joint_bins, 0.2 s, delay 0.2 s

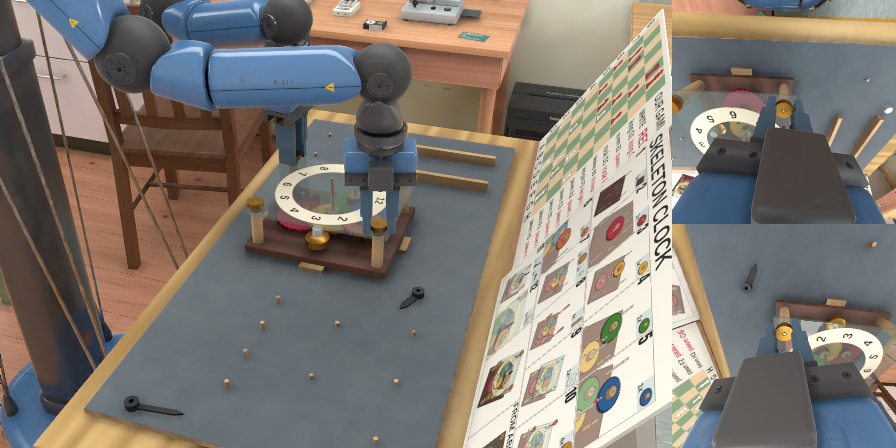R joints -11 32 63 0 -94 84, 607 -121 100, 1 1 -100, -96 -29 -1, 23. L joints -26 5 102 1 -106 -162, 417 33 99, 0 0 -100, 15 99 0, 24. Torso joints 818. Base. Camera 822 -965 685, -26 79 -56, 95 31 0

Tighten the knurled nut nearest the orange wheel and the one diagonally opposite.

128 127 129 129 128 106 0 128 128 128 128 128 128 0 128 128 128 128
